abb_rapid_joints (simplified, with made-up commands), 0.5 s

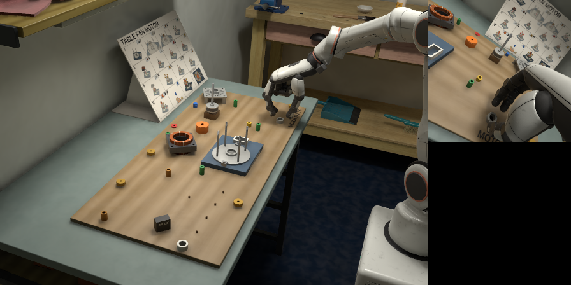R joints 47 12 105 28 51 -85, 533 -335 55, 2 4 -100, 100 -2 1, 32, tips 21 40 177, 34 93 178, 9 93 178, -14 57 94, -31 56 85. Torso joints 335. Base. Camera 213 1103 766, 31 -81 -50, -92 -38 4
MoveAbsJ [47.3,11.7,105.2,28.1,51.5,-84.6], v10, fine, tool0;
g_MoveTo 32.0;
Set_thumb [21.1,39.8,177.0];
Set_index [33.7,93.1,177.8];
Set_middle [8.5,93.1,177.5];
Set_ring [-14.2,57.1,93.9];
Set_little [-30.6,55.5,84.9];
Set_torso [335.2];
Set_base [0.0,0.0,0.0];

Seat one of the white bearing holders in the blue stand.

MoveAbsJ [47.4,12.3,105.6,29.1,50.5,-85.4], v20, fine, tool0;
g_MoveTo 32.2;
Set_thumb [21.0,39.9,177.0];
Set_index [33.5,93.5,177.4];
Set_middle [8.5,93.4,177.6];
Set_ring [-14.9,56.9,93.6];
Set_little [-30.3,55.5,85.1];
Set_base [-0.2,-0.2,0.0];
